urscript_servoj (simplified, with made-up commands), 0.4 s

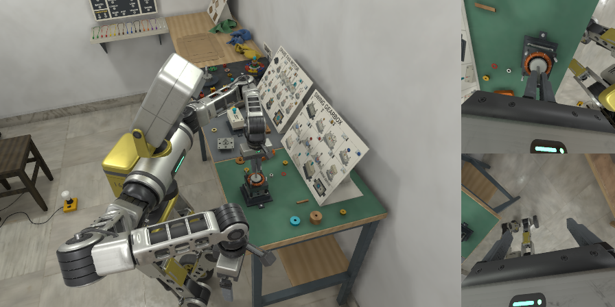R joints -19 128 34 105 -54 89 -147, 380 -308 292, 0 0 -100, 0 -100 0, 110. L joints 96 59 -87 131 -82 94 13, 323 197 153, -1 0 -100, -86 -51 1, 8. Torso joints 388. Base. Camera 513 -693 1055, -23 71 -67, 96 26 -5
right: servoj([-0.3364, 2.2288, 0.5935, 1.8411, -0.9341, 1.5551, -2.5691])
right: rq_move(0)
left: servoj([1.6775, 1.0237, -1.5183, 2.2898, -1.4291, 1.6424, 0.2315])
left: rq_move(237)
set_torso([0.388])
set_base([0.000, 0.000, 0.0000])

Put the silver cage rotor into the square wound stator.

left: servoj([1.6583, 1.0261, -1.5280, 2.2920, -1.4526, 1.6284, 0.2292])
left: rq_move(255)
